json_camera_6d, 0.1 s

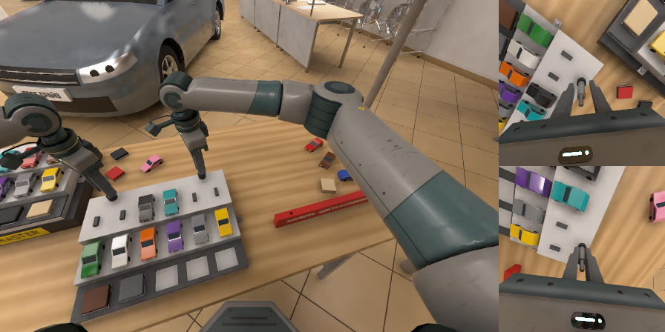R -160 5 632, 0 67 74, -50 -64 58, 15. L -430 70 580, 0 67 75, -88 -35 32, 38. Base. Head 0 48. Camera 595, 0 -67 -75
{"right": {"position": [-0.160, 0.005, 0.632], "rotation": [-0.864, 0.375, -0.337, -0.504, -0.641, 0.579], "gripper": 0.015}, "left": {"position": [-0.430, 0.070, 0.580], "rotation": [-0.475, 0.656, -0.586, -0.880, -0.355, 0.316], "gripper": 0.038}, "base": [0.000, 0.000, 0.000], "head": [0.001, 0.837]}

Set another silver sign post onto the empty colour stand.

{"right": {"position": [-0.160, 0.009, 0.635], "rotation": [-0.864, 0.375, -0.337, -0.504, -0.641, 0.579], "gripper": 0.000}, "left": {"position": [-0.430, 0.070, 0.580], "rotation": [-0.475, 0.656, -0.587, -0.880, -0.355, 0.315], "gripper": 0.038}, "base": [0.000, 0.000, -0.001], "head": [-0.002, 0.837]}
